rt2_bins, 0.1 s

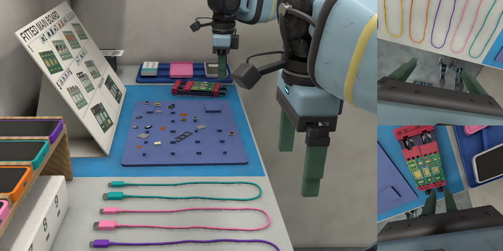R 429 -459 58, -1 -1 -100, -21 -98 1, 21. L 404 226 142, 0 0 -100, 0 -100 0, 110. Base. Camera 572 722 426, -3 -91 -41, -100 4 0

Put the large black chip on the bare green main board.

0 139 135 128 128 128 130 172 128 128 128 128 128 128 0 128 128 128
